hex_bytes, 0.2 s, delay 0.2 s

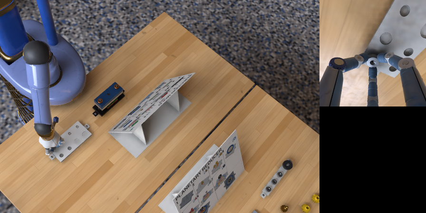R -323 1704 586, 0 100 0, 74 0 -67, 21, tips 0 -18 147, 16 9 146, -17 10 147. Base. Camera 1734, 10 90 43, 99 -11 0

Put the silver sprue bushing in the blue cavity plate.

8AE7FD6D7800800800F4B800800800800800800800800800800800800
